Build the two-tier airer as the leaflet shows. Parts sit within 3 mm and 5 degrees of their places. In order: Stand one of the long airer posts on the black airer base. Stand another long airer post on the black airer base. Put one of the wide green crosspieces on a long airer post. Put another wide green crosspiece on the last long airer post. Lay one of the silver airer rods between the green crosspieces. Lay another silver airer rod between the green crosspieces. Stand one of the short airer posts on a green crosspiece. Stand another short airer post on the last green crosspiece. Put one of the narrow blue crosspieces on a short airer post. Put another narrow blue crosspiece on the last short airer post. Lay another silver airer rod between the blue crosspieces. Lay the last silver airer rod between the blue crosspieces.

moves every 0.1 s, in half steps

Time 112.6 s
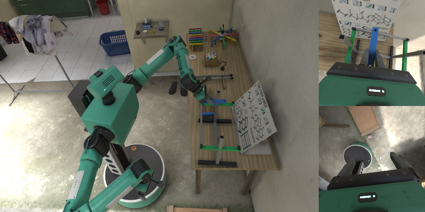C548 R453776353499600500469500405110e376743306 L550748464564576493489500401019e503708564

L490488390e529474394
L492488391500502500500e523478393
L492486391e519484391
L493486392498502499500e513486394
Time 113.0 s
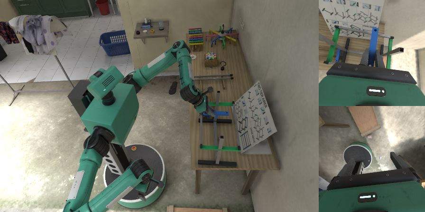C548 R453777353499600500469500405110e376743306 L548747442564577493488501401019e508703540

L494488399e506490402
L493490413498502499500e503496411
L494492439e500500436
L496494463
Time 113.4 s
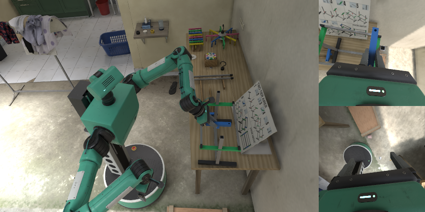C548 R453777353499600500469500405110e376743306 L546745422564576492487500401019e508701521

L498496487
L498496499
hold
hold
hold
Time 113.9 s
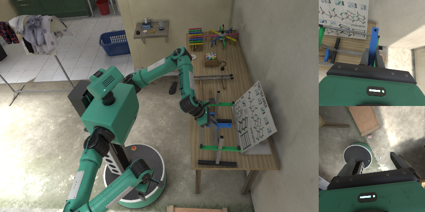C548 R453776353499600500469500405110e376743306 L546744421564576491487499401019e508701519

hold
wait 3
L501500494
L506502482
L513508466
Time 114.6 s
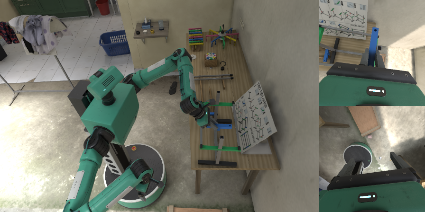C548 R453776353499600500469500405110e376743306 L547745419564576491487500401019e508702517

L516512456
L514514464
L508510479
L501508494
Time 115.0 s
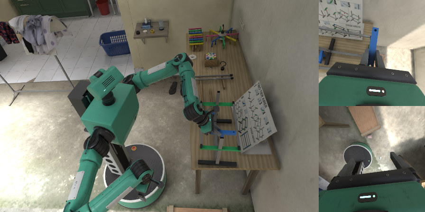C548 R453777353499600500469500405110e376743306 L550748410564576492487500401019e509704509

L499508502
L498510503
L498510503
L498508503
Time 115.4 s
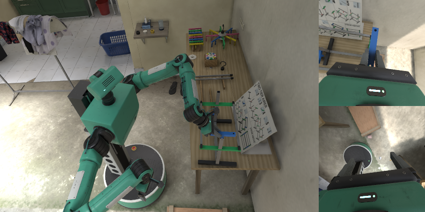C548 R453776353499600500469500405110e376743306 L550750410564576491487500401019e509706509

L498506503e500500496
hold
hold
L498498503
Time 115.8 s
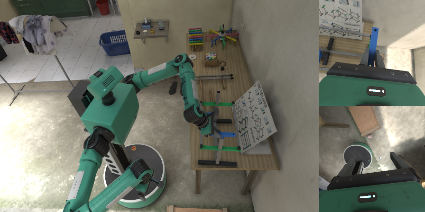C548 R453777353499600500469500405110e376743306 L550752410564576491487500401019e509705509

hold
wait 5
L500506504
L498514503
L498518503
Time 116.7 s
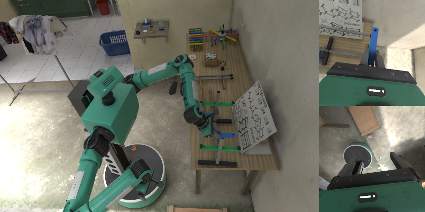C548 R453777353499600500469500405110e376743306 L550754410564576491487500401019e510706509

L498516503
L498512503
L498506503500500500519
hold
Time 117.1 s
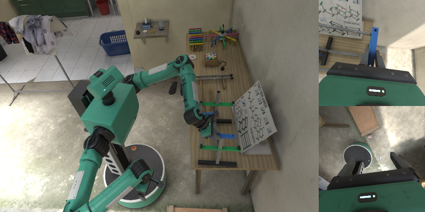C548 R453776353499600500469500405110e376743306 L550756411564576491487500401020e510707509

hold
L499498502
hold
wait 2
L493486505
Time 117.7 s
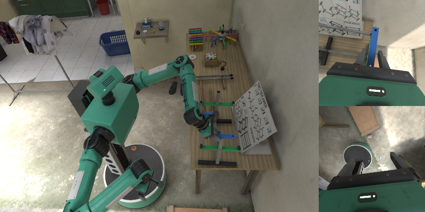C548 R453777353499600500469500405110e376743306 L550756410564576491487500401038e511707509

L485474505
L481464505
L478462510e488478505
L477470528
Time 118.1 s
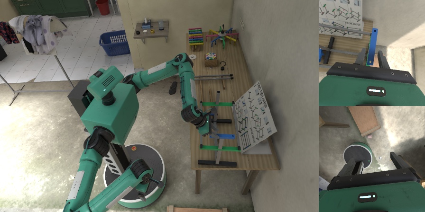C548 R453777353499600500469500405110e376743306 L547750411564576491487500401038e509704510

L479482552501500498496
L479494580
L479502601499498497500e501494591
L478506610e496496599
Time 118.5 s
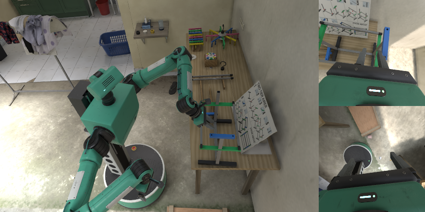C548 R453776353499600500469500405110e376743306 L543748427565575492487500401034e508701525

L476506609e493502600
L476508609501498498500e488508600
L478508610e485514602
L478510610499498497500e479518604
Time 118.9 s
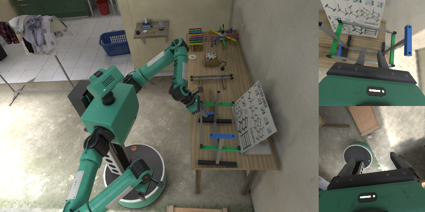C548 R453777353499600500469500405110e376743306 L538750450567574492488500401034e506702548

L477510611e473522602
L477508611501498498500e468526604
L478508610501498498500e462532601
L477510607501498498500e457538602
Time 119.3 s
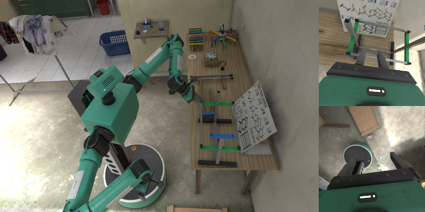C548 R453776353499600500469500405110e376743306 L534752474568573492489500401034e499708571

L476510609501498498500e450546603
L479512608499498497500e444556601
L482518607499498497500e437564597
L486532603501498498500
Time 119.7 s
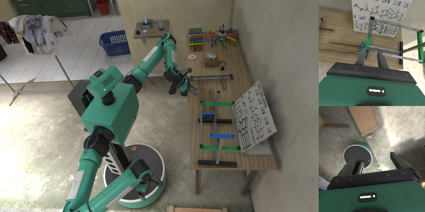C548 R453776353499600500469500405110e376743306 L529755497570571492490500401034e486720594

L493546595501498498500
L503568578499498497500
L513584558500496496500
L521596535
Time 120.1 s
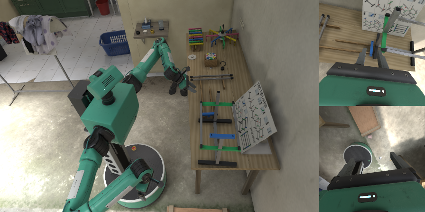C548 R453776353499600500469500405110e376743306 L530769514572569493491500400034e473738609

L527600518501498498500
L529602505499498497500e509518496
L531600499e522506485
L532600497499498497500
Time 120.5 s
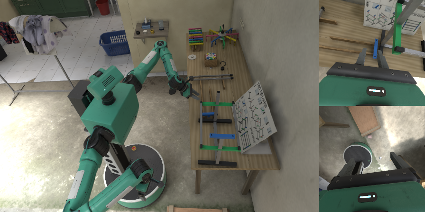C548 R453776353499600500469500405110e376743306 L537792516573568494493500400034e474743609

L532600497500498496500
L529592498
L526580499e531528479
L517558498e522522485
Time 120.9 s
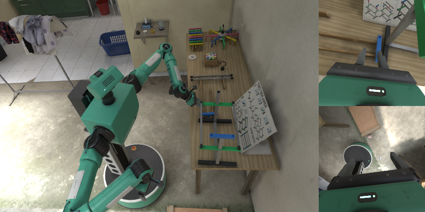C548 R453776353499600500469500405110e376743306 L544812515574567495493500400034e482748604

L510536499
L503514499
hold
hold
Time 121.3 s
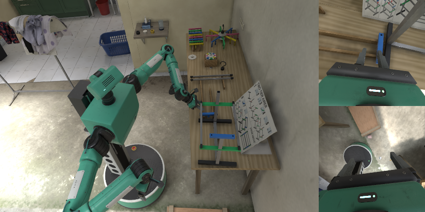C548 R453776353499600500469500405110e376743306 L545817515574567495493500400034e483749603

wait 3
L500498500
L499498497
hold
hold
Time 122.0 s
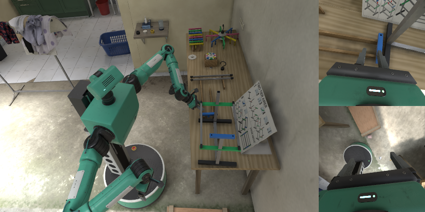C548 R453776353499600500469500405110e376743306 L545817515574567495493500400034e484749603

hold
L500502493
L501508482
L504516470
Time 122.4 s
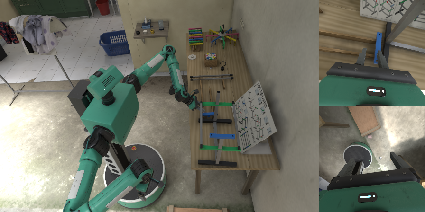C548 R453776353499600500469500405110e376743306 L546819512574567495493500400034e486749601

L508520463
L509520468
L510518483
L512520495
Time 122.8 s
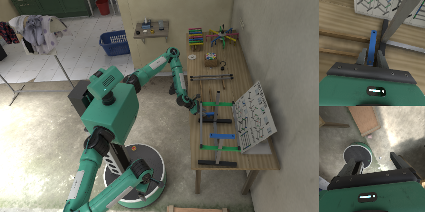C548 R453777353499600500469500405110e376743306 L548824506574567495493500400034e493750594

L513520501
L512518500e510500490
L509514501
L504506500
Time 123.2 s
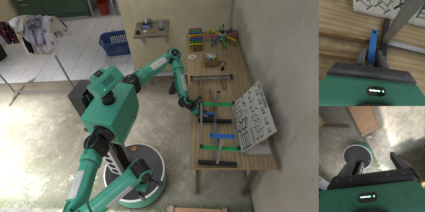C548 R453776353499600500469500405110e376743306 L551828506574567495493500400034e495751592

L502502501
L500500500
hold
hold
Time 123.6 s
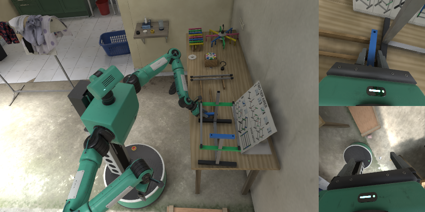C548 R453776353499600500469500405110e376743306 L551828506574567495493500400034e495751592

L499498502501500498466
hold
hold
hold
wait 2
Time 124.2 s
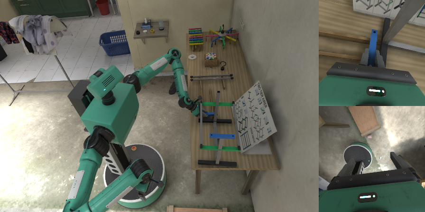C548 R453776353499600500469500405110e376743306 L551828506574567495493500400019e496751592

L498490503
L498482511
L496478530
L495478548
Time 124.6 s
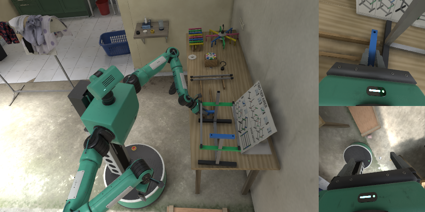C548 R453777353499600500469500405110e376743306 L551825510574567495493500400019e492751595

L495478553
L498474547
L500454532
L503428518e466480527
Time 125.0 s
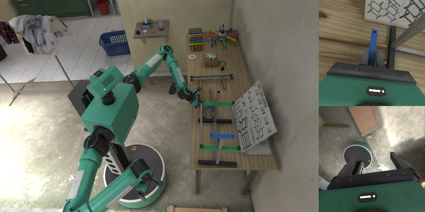C548 R453776353499600500469500405110e376743306 L551817519574567495493500400019e482750604

L504408509500502500500e470478520
L507396504e476478518
L506390501500502500500e482480511
L507390500498502499500e487478506
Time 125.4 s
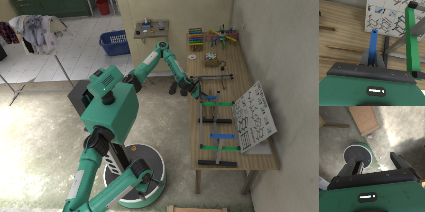C548 R453776353499600500469500405110e376743306 L553794520574567494492500400019e476745608

L506390497498504499500e494480499
L507390492e504478493
L506392485500502500500e515470486
L509392477501502498500e523462481
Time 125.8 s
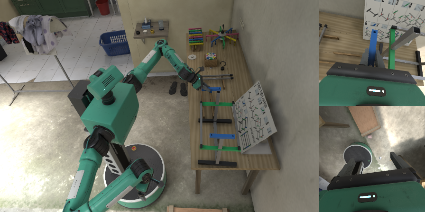C548 R453776353499600500469500405110e376743306 L555771518574567492489500401019e476740608

L509394468501502498500e529454473
L508398463500502500500e532452468
L508408458500502500500e533448463
L508422458e530452464
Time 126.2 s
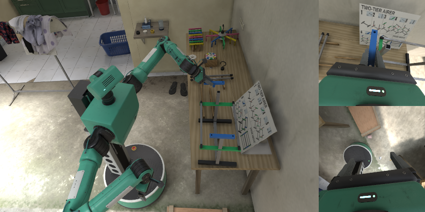C548 R453776353499600500469500405110e376743306 L557750509574567491488500401019e482730601

L505446468501502498500e522462471
L502466480e515480481
L499484490e509494492
L498496499498500499500e502498497
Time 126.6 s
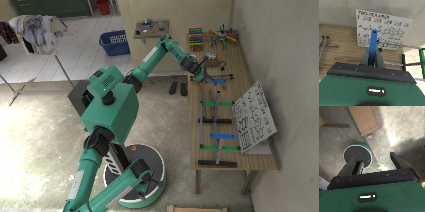C548 R453777353499600500469500405110e376743306 L557744505574567491487500401019e485725597

L499498502
hold
hold
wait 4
L501500491
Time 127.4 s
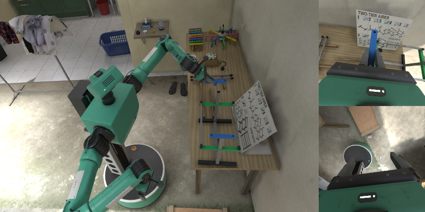C548 R453776353499600500469500405110e376743306 L557744505574566490487500401019e485724597

L505504480
L511508465
L514510455
L511512460
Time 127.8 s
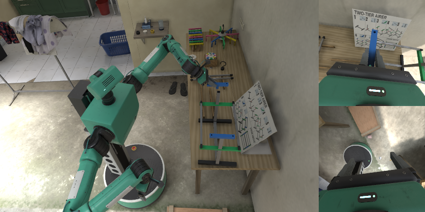C548 R453776353499600500469500405110e376743306 L560746498574566490487500401019e490722591

L507512476
L501510491
L498508499
L497508501
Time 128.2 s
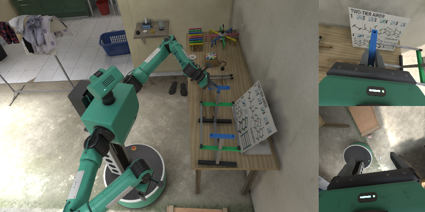C548 R453776353499600500469500405110e376743306 L561749495574566490487500401019e492722589

L497510501
L497510501
L499506502
L498502503
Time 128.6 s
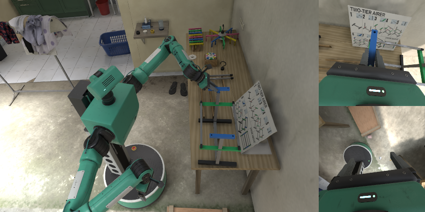C548 R453776353499600500469500405110e376743306 L561751494574566490487500401019e493723589

hold
hold
hold
L497506501
L497516501
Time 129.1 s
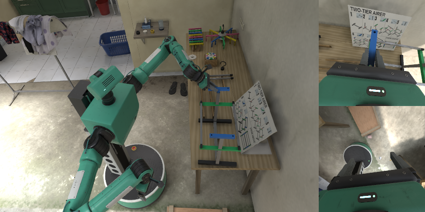C548 R453776353499600500469500405110e376743306 L561752495574566490487500401019e493723589

L499520502
L499518502
L497510501
L497504501500500500519e501496498
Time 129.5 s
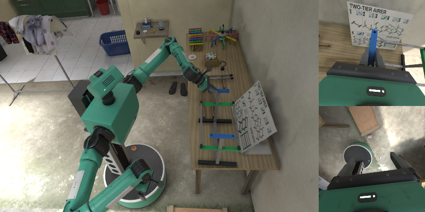C548 R453776353499600500469500405110e376743306 L561756495574566490487500401019e493725589

Le499492497
hold
hold
hold
hold
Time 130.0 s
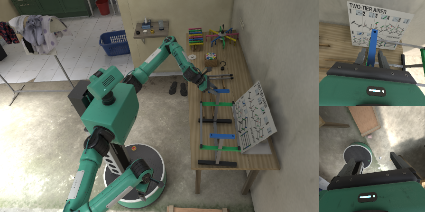C548 R453776353499600500469500405110e376743306 L561756495574566490487500401038e493724589

L492486502
L485474503
L479464504
L478460510499500502500
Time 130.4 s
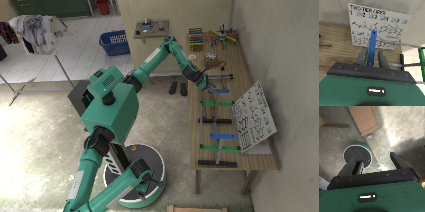C548 R453776353499600500469500405110e376743306 L559751495574566490487500401038e492723590

L481468533501500505500
L486480559501500510488
L490496585500498516500
L494510603501498519500e451534553
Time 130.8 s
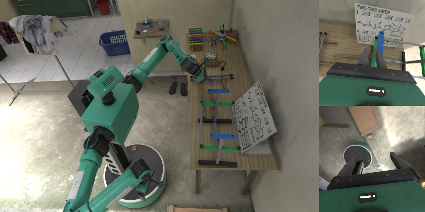C548 R453776353499600500469500405110e376743306 L556747506569572491488499401026e485726597

L495524608501498522500e449538552
L494536605503498523500e455546546
L495548601503498523500e456544539
L495558596501498522500
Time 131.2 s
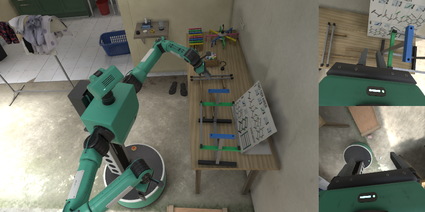C548 R453776353499600500469500405110e376743306 L555755529556582493489499401026e474735608

L494562594502498520500
L493566591504498521500
L494568589504498521500
L494570587501498522500
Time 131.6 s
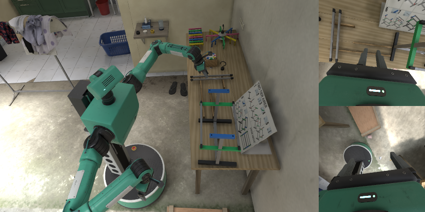C548 R453776353499600500469500405110e376743306 L555770549543590495490499400026e466744614

L494568587502498520500
L494568587502498520500
L494568587502498520500
L494568587502498520500
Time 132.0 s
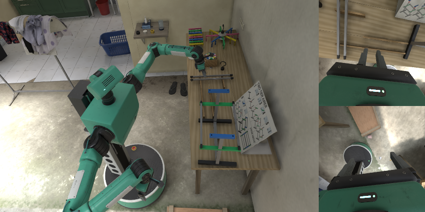C548 R453776353499600500469500405110e376743306 L554785568528596497491499400026e460750617

L492568586502498520500
L492568586502498520500
L494568587502498520500
L494566587502498520500
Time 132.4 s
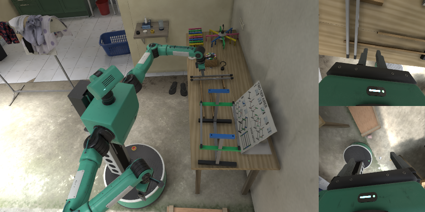C548 R453776353499600500469500405110e376743306 L553801587513599498493499400026e457752618

L493560579502498520500
L495552569503498515500
L497538549502500508500
L496522530502500504500
